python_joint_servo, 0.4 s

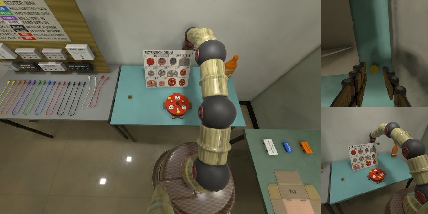R joints 6 51 18 51 0 60 -86, 808 -76 45, 0 -1 -100, 99 -15 0, 34. Torso joints 72. Base. Camera 44 186 856, 45 -4 -89, -8 -100 0
arm.servo_j([0.096, 0.888, 0.315, 0.889, -0.008, 1.046, -1.508])
arm.gripper.move(0.034)
torso.move(0.072)
base.move(0.000, 0.000, 0.000)

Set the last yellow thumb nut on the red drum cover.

arm.servo_j([0.096, 0.902, 0.326, 0.890, -0.008, 1.016, -1.501])
arm.gripper.move(0.008)
